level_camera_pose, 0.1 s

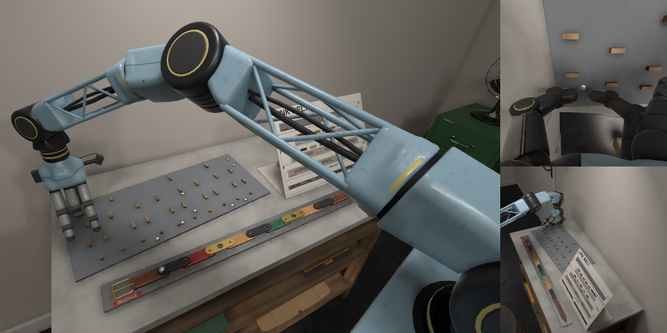R -467 601 574, 4 100 -5, 55 -6 -83, 16, tips 0 -21 158, 30 125 157, 0 18 160, -30 123 159. Camera 633, 3 59 81, 100 -6 0
R383650393504600495555494417016t500500500i500500500m500500500r500500500

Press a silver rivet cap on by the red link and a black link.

R383652393504600494555492417016r500502498
